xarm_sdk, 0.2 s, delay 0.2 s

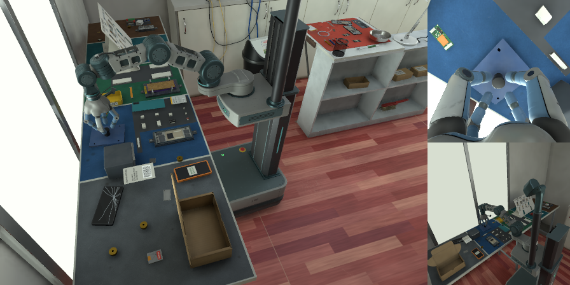R 738 60 62, 0 0 -100, 15 99 0, 46, tips 0 -33 158, 32 0 157, 0 33 158, -32 0 157. Base. Camera 587 1128 933, -23 -66 -71, -95 33 0
arm.set_servo_cartesian([737.8, 59.9, 62.4, 179.9, -0.1, 171.3])
arm.set_gripper_position(245)
arm.move_thumb(0.0, -32.5, 157.6)
arm.move_index(32.4, 0.0, 157.5)
arm.move_middle(0.0, 32.7, 157.6)
arm.move_ring(-32.2, 0.0, 157.3)
base.move(0.0, 0.0, 0.0)

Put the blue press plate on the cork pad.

arm.set_servo_cartesian([738.9, 59.9, 32.8, 179.8, -0.1, 171.4])
arm.set_gripper_position(242)
arm.move_thumb(0.0, -32.0, 157.7)
arm.move_index(32.3, 0.0, 157.6)
arm.move_middle(0.0, 33.3, 157.9)
arm.move_ring(-32.1, 0.0, 157.4)
